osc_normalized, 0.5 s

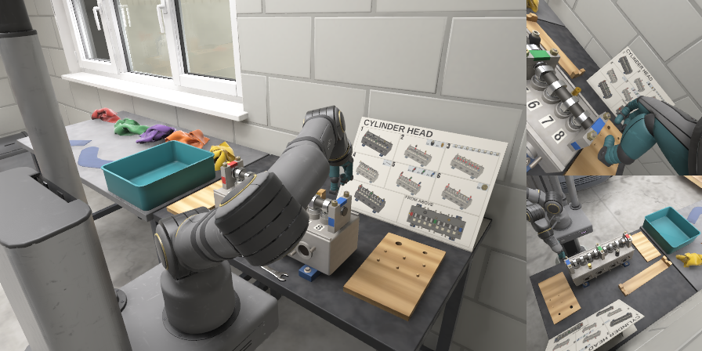R 419 -84 1018, 0 0 -100, 100 9 0, 12, tips 14 22 89, 14 57 89, 5 37 61. Base. Camera -247 -466 1433, 66 61 -44, 66 -75 -5

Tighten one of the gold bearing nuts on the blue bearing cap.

[-0.033, 0.026, -0.081, 0.006, 0.002, 0.569, 0.62, 0.000, 0.013, -0.001, 0.003, 0.006, 0.001, -0.004, 0.000, 0.005, 0.000, 0.000, 0.000]
